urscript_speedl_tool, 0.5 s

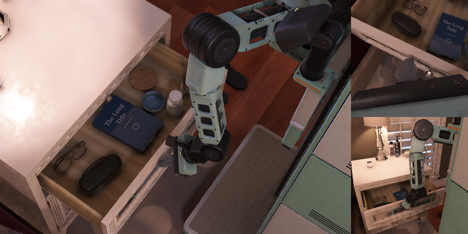R 50 1507 684, -60 80 9, -5 -14 99, 0. Camera 2216, 5 87 49, 100 -6 0

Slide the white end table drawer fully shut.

speedl(in_tool([0.096, 0.092, 0.087, -0.13, 0.01, 0.22]), a=5)
rq_move(255)
